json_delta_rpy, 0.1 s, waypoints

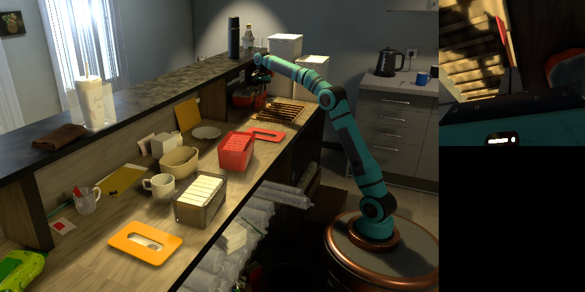R 858 -386 122, 0 0 -100, 100 0 0, 2. Base. Camera 90 1648 774, 42 -80 -43, -89 -46 -2

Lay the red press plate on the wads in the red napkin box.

{"arm": {"position": {"x": -1.8, "y": 8.4, "z": 53.4}, "rotation": {"roll": -0.3, "pitch": -0.1, "yaw": 0.0}, "grip": 0.00}, "base": {"forward": -0.1, "left": 0.1, "turn_left": 0.0}}
